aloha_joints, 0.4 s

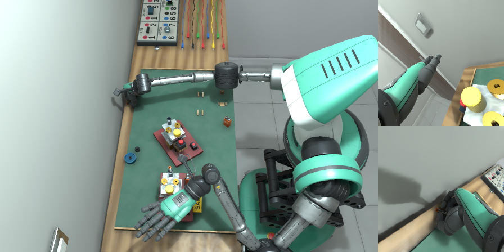R joints 93 13 -59 35 29 -81 80, 773 -250 0, 11 13 -99, 51 -86 -5, 7, tips 17 32 106, 18 63 107, 6 44 74, -10 40 66, -21 39 60. L joints 55 40 -26 120 -4 -107 55, 585 316 124, 36 31 -88, -67 -57 -47, 29, tips 55 -104 74, 26 -143 97, 4 -153 102, -18 -145 97, -40 -122 85. Torso joints 162. Base. Camera 485 662 1157, 2 -57 -82, -100 -3 0
[0.961, 0.702, -0.462, 2.100, -0.065, -1.865, 0.965, 0.30, 0.055, -0.104, 0.074, 0.026, -0.143, 0.097, 0.004, -0.153, 0.102, -0.018, -0.145, 0.097, -0.040, -0.122, 0.085, 1.617, 0.228, -1.023, 0.604, 0.505, -1.408, 1.396, 0.07, 0.017, 0.032, 0.106, 0.018, 0.063, 0.107, 0.006, 0.044, 0.074, -0.010, 0.040, 0.066, -0.021, 0.039, 0.060, 0.162, 0.000, 0.000, 0.000]

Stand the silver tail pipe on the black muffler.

[0.961, 0.701, -0.463, 2.099, -0.066, -1.865, 0.965, 0.31, 0.055, -0.104, 0.074, 0.026, -0.143, 0.097, 0.004, -0.153, 0.102, -0.018, -0.145, 0.097, -0.040, -0.122, 0.085, 1.611, 0.228, -1.023, 0.603, 0.503, -1.403, 1.398, 0.07, 0.018, 0.032, 0.106, 0.018, 0.063, 0.107, 0.006, 0.044, 0.074, -0.010, 0.041, 0.066, -0.022, 0.039, 0.059, 0.162, 0.000, 0.000, 0.000]
